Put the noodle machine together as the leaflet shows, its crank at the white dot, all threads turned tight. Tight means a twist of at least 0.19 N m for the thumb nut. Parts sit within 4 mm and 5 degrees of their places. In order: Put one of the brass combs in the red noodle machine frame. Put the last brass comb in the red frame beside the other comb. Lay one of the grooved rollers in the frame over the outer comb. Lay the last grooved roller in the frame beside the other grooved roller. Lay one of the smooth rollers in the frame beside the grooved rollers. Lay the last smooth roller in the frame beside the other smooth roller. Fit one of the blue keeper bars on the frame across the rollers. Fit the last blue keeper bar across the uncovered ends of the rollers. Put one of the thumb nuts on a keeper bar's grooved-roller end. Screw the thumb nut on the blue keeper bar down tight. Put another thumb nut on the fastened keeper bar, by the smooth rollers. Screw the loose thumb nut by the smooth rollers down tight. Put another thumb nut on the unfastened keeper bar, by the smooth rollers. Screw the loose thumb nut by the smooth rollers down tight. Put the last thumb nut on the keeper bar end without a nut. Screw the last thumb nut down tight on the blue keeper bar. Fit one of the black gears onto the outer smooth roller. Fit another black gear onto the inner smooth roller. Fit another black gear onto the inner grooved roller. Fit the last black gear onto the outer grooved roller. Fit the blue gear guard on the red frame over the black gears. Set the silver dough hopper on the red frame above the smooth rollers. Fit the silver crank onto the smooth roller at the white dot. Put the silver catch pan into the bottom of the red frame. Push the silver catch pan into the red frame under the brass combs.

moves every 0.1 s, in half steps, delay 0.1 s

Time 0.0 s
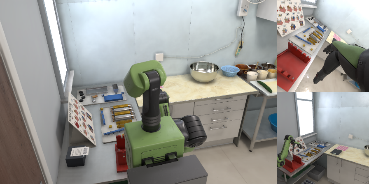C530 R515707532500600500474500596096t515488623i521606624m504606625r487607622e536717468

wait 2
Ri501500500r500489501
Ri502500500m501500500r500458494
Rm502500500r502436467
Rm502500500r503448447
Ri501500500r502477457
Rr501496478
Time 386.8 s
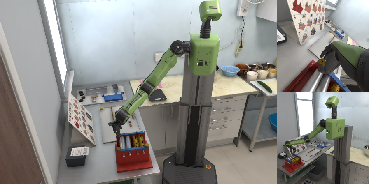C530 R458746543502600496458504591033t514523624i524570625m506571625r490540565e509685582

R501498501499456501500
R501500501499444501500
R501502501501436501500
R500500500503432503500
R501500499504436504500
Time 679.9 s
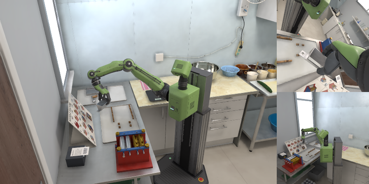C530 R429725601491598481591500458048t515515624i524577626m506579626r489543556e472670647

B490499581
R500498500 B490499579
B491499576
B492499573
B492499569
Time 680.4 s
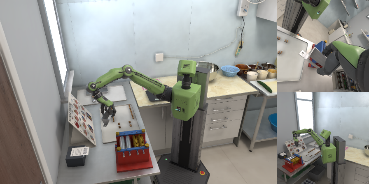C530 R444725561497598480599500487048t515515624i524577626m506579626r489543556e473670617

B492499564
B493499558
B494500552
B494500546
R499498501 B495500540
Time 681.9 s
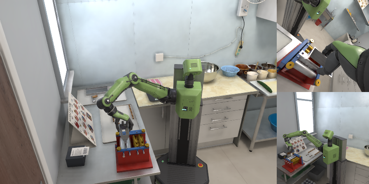C530 R471726526504598480599500517048t515515624i524577626m506579626r489543556e481671588

R499548501503498497500
R497542500500500497500
R500526500
R503506500500500500500
hold
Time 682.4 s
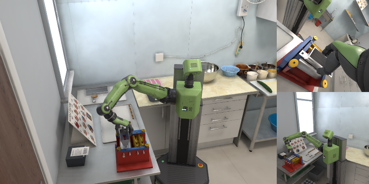C530 R471735526506598481598497518048t515515624i524577626m506579626r489543556e479674587

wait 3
R500498500
hold
hold
R501502501
R500508503499502499500
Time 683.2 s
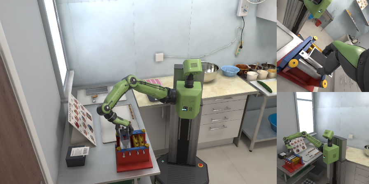C530 R471735526506598481598497518048t515515624i524577626m506579626r489543556e479674587

R500510503
R500508503499500499500
R501506501
hold
hold
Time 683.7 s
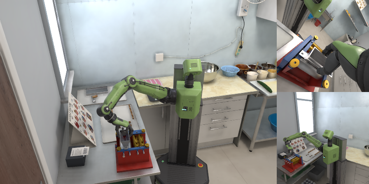C530 R471738527507598480598496517048t515515624i524577626m506579626r489543556e478675588

R500498500
hold
R500502500
R500508500t500513498m500493498
R500510500
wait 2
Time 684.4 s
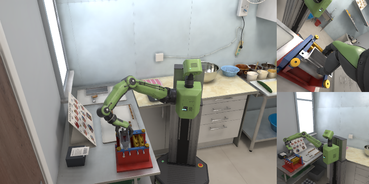C530 R471739526507598480598496517048t515516624i524577626m506579625r489543556e478676588

R500500500t499510499i500494499m500494499
Rt500504500i500498500m500498500
Rt500499500i500501500m500501500
Rt500498500i500502500m500502500
Rt500497500i500503500m500503500
Rt500496500i500504500m500504500
Rt500494500i500507500m500506500r500499504
Rm500504500r501499505
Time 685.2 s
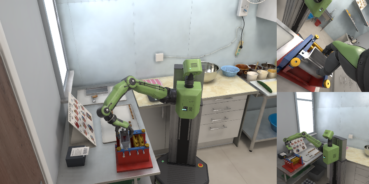C530 R471739526507598480598496517059t515510624i524583626m506584626r489542556e478676588

Rr500500506
Rr500499505
R503498500r500499505
R503484500
R500466500t500504500i500499500m500496500
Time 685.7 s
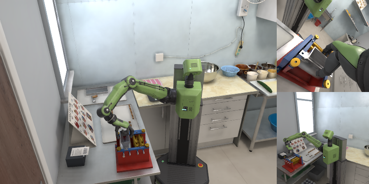C530 R471738526507598480598496517064t515507624i524587626m506586626r490541565e478675588

R499454499497502503500t500512500i500490500m500488500r500499501
R493450496491506503500t500512500m500488500
R475458485476522501500t500511500i500489500m500488500
R454470472459538500500t500503500m500494500
R439480464449546495500t500502500i500494500
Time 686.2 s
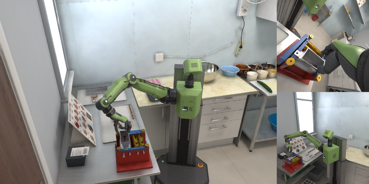C530 R466727522501593463600500502038t515520625i524574626m506571626r490540566e476673597

R432488457445552491500t500499500i500498500
R432494454445556488500t500504499i500496499m500497499r500500499
R431496455448558485500t500502500i500498500m500500499r500501500
R428498461451558480500t500503499i500497499m500498499
R428500466451560477500t500501500i500501500m500501500r500500501
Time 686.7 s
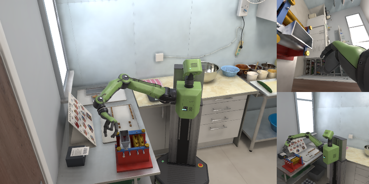C530 R446724510482567428587477457032t515523624i524570625m506570625r490541566e465689617

R429500471454560474500i500501500
R431498476457560469500
R434496482460558466500
R437500488460558463500
R441502492463558461500
